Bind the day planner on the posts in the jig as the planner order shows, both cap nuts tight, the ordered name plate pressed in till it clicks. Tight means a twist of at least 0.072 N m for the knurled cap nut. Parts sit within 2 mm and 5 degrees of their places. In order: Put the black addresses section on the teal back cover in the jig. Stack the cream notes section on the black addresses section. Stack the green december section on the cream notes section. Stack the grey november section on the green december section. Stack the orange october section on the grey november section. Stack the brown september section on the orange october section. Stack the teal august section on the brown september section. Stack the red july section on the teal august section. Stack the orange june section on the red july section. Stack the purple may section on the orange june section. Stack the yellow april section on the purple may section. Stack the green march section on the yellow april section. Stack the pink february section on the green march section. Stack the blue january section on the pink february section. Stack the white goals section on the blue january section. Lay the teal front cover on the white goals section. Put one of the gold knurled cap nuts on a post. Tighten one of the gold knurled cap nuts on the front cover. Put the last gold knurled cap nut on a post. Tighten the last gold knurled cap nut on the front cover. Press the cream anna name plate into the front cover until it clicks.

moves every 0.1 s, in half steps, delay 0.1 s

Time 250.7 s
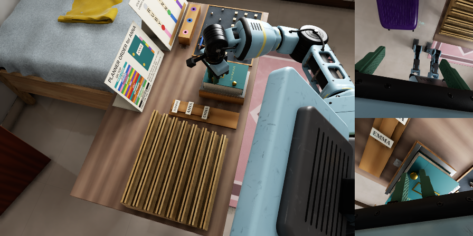C563 R514732406500600500440500580023e589694409 L490665234501600499528500596110e518621163

R500500500501394501500e501490501
R500500500499396501500
R500500500499394501500
R500502500501394501500
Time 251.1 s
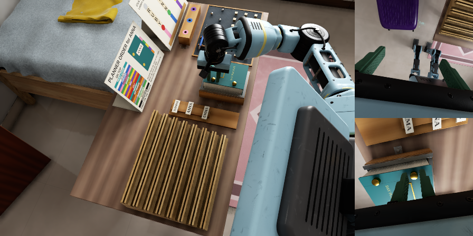C563 R514732406500600500401500515023e589693409 L490665234500600499528500596110e518621163

R500500500501394501500
R500498500500418500500
R500500500500460500500
hold
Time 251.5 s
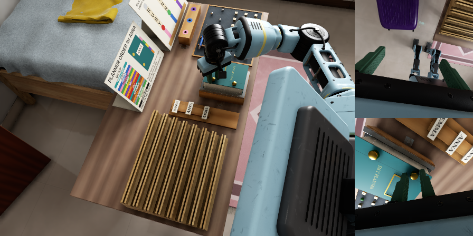C563 R514732406500600500413500451023e589693409 L490665234501600499528500596110e518621163

R500500500
R500500500500500500477
hold
hold
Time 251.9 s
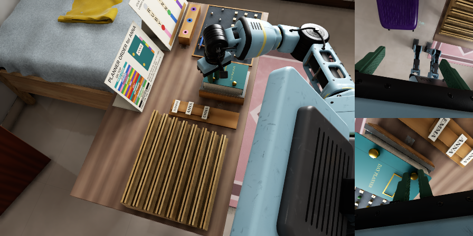C563 R514733406500600500414500450015e589693409 L490665234501600499528500596110e518621163

hold
R500500500500508500500
R500500500500542500500
R500500500500578500500
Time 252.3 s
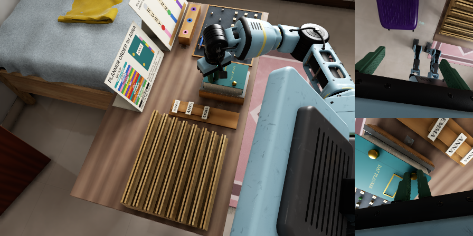C563 R514733406500600500411500455014e589693409 L490665234501600499528500596110e518621163

R500500500499598499500
R500500500499602499500
R501500501499602499500
R501500501500600497500
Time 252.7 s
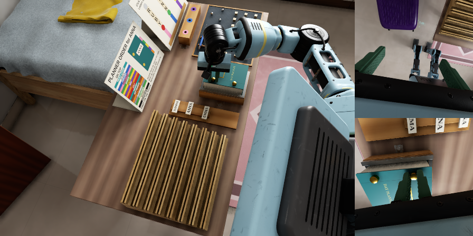C563 R514733406499600500403499524014e589693409 L490665234501600499528500596110e518621163

R501500501500602497500
R501500501500602497500e499496501
R501500501499602499500
R501500501499600499500
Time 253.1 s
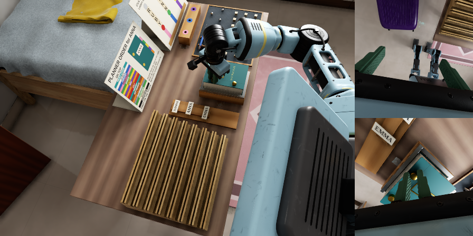C563 R514733406499600500445499584014e589694409 L490665234501600499528500596110e518621163

R501500501500602497500
R501500501500602497500
R503500500499602499500
R501500499499602499500
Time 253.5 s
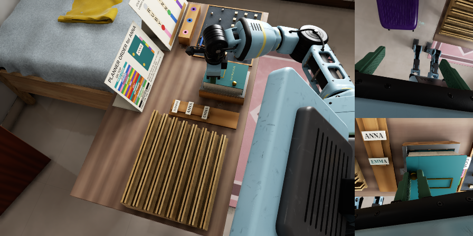C563 R514733406500600501518499598014e589694409 L490665234501600499528500596110e518621163

R501500499499602499500
R501500499499600499500
R501500499499600499500
R501500499497602497500
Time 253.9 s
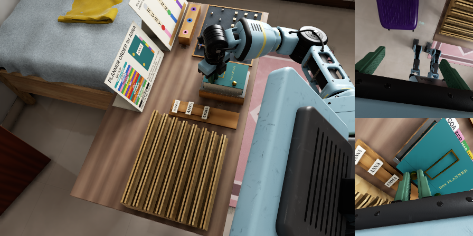C563 R514733406500600501580500560014e588695409 L490665234501600499528500596110e518621163

R501500499497602497500
R501500499499598499500
R501500499500584497500
R501500499500566497500
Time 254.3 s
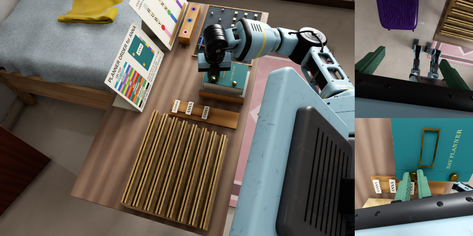C563 R514733406500600500600500492015e588696408 L490665234501600499528500596110e518621163

R500500500499548499500
R500500500499538499500e501494501
R500500500500534500500
R500500500500532500500
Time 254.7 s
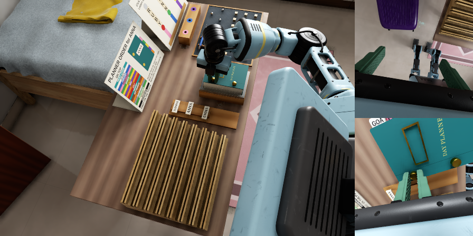C563 R514733406500600500591500458015e588696408 L490665234501600499528500596110e518621163

R500500500500520500500
hold
hold
R500500500500502500510
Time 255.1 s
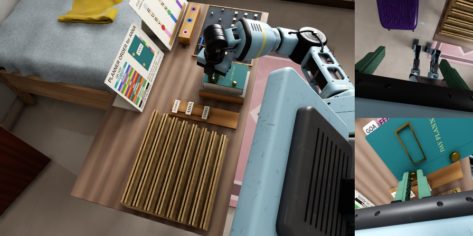C563 R514733406500600500586500448015e588696408 L490665234501600499528500596110e518621163

hold
hold
hold
R500498500500498500500
R500492500500496500500
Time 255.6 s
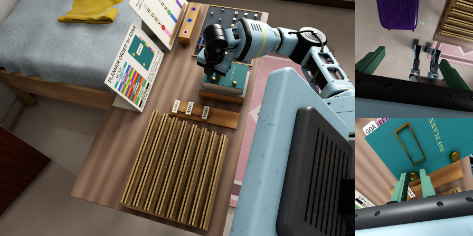C563 R514733406500600500585500447025e588696408 L490665234501600499528500596110e518621163

R500484500500492500516
R500472500500472500500
R499466499500450500500
R492472494500426500500e487484501
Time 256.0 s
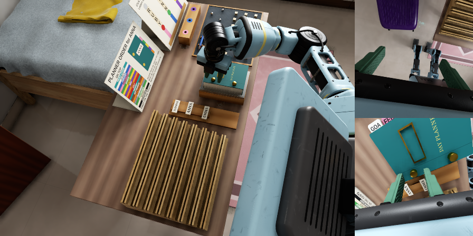C563 R514729406500600500590500456041e587695408 L490665234501600499528500596110e518621163

R485482487501408501500e484484501
R479490484501400501500e476494498
R474498481501398501500e472498496
R471500481501396501500e473490498
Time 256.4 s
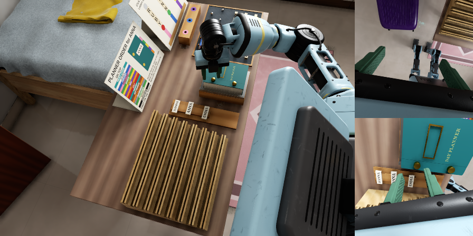C563 R511725403500600500598500518041e584693408 L490665234500600499528500596110e518621163

R471500478501396501500e473488498
R471500478499398501500e473500495
R471500478499398501500e472502493
R472502479501398501500
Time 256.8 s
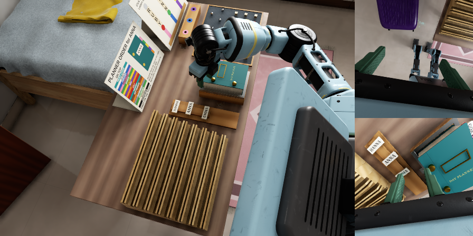C563 R505725399500600500559500581041e578692407 L490665234501600499528500596110e518621163

R471500478501398501500
R471500478500396503500e472494493
R471500478499396501500e476486495
R471502478500398500500e475486493
